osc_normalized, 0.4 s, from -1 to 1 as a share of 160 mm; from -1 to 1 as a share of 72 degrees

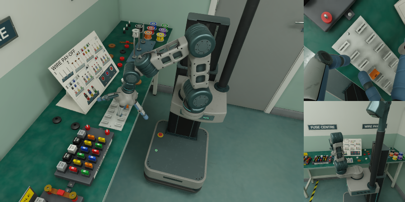R 305 -328 94, -5 -23 -97, -100 1 5, 29, tips 0 -24 158, 124 0 139, 0 24 157, -124 0 138. Base. Camera 978 -47 869, -70 -14 -70, -24 97 5

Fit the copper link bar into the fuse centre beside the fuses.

[0.000, 0.000, 0.000, 0.000, 0.000, 0.000, 0.64, 0.000, 0.000, 0.000, 0.000, 0.000, 0.000, 0.000, 0.000, 0.000, 0.000, 0.000, 0.000, -0.732, 0.000, 0.000]
